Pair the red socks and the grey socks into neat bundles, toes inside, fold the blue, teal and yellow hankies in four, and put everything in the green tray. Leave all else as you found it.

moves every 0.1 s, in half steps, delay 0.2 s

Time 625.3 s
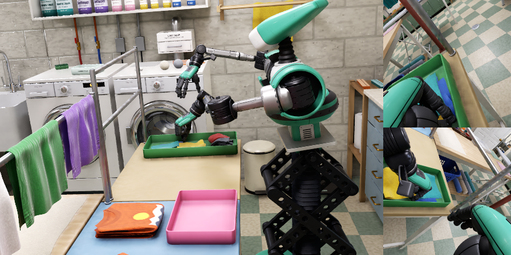C517 R486617790500600500431500428096t515488623i521606624m504607625r487607622l472604602e582587811 L474661741494600505600505503000t508456623i518452625m506457573r490459565l478461558e517607655

Lt505502500m500500501
Li500495502
hold
Lt505500500i501497501
Lt504497500i501501500m500500498r500500499l501500499
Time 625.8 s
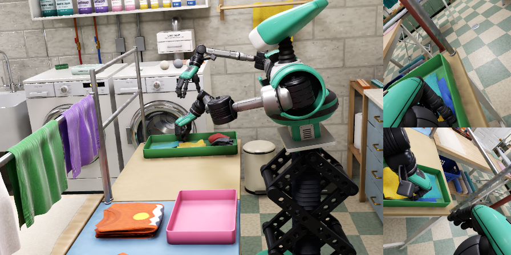C517 R486617790500600500431500428096t515488623i521606624m504607625r487607622l472604602e582587811 L474661741495600505600505503000t510458623i518450625m506457574r490459565l478461559e517607655

L503496500500500503500t503500500i501500500m500500499
L503494500499500506500t502508501i499493501r499500500l501500500
L504494499499500508500t502515501i498485501m500500501r500500501l500500501
L506494501500500510500t502514501i498483501
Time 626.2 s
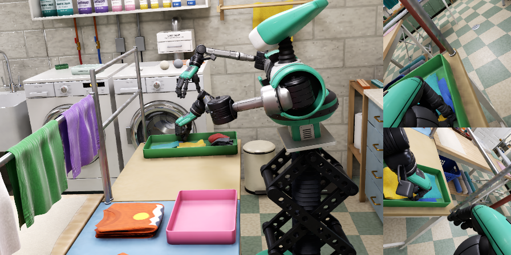C517 R486617790500600500431500428096t515488623i521606624m504607625r487607622l472604602e582587811 L474660741492600504600508503000t512462623i519448626m506457573r490460565l479461559e517607655

L506494501502500512500t501508500i498489499m500500501r500500501
L504494502500500513500t501503500i498496499
L504496502500500513500e503512500
L504496502498500514500t501500500
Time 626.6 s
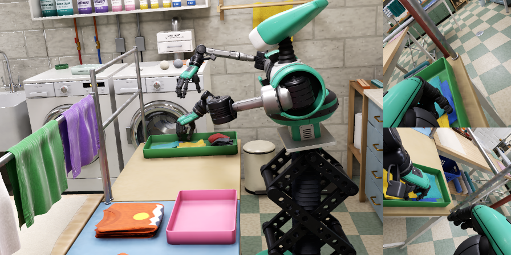C517 R486617790500600500431500428096t515488623i521606624m504607625r487607622l472604602e582587811 L475659741485599505599515504012t513472624i517434626m506457574r490460566l479461559e517607655

L504500502500500516500e506518501
L503500503500500516500
L501502502500500513500i499500500e507518502
L500502503500500513500
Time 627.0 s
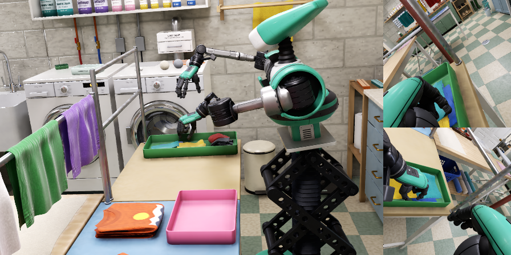C517 R486617790500600500431500428096t515488623i521606624m504607625r487607622l472604602e582588811 L475659742475597504597525503012t514472624i516434626m506457574r490460566l479461559e518610655

L500504503500500513500t501499501e508520501
L500506503500500513500
L500510500500500510500e508522501
L497514500499500508500e509520498
